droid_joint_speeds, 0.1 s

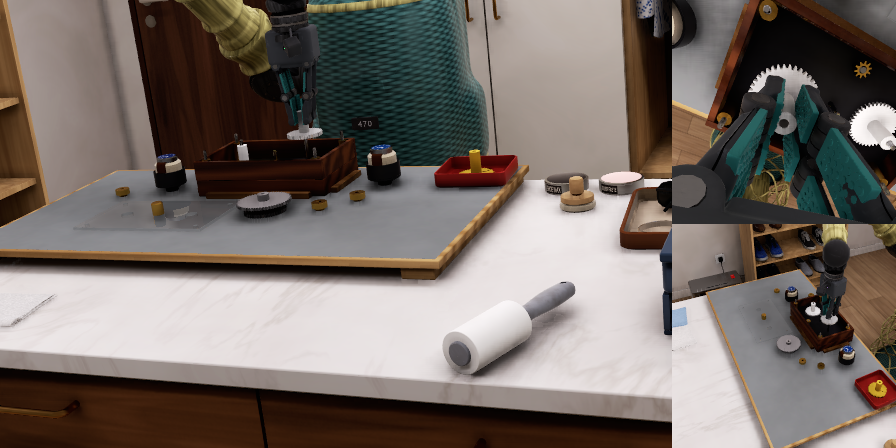R joints 138 18 54 96 -45 -74 56, 701 21 160, 1 0 -100, 1 -100 0, 12. Torso joints 449. Camera 2530 616 540, -91 -28 -29, -25 96 -13

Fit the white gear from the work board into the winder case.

[-0.03, -0.01, -0.04, 0.05, -0.03, 0.08, 0.02, 1.00, 0.000]
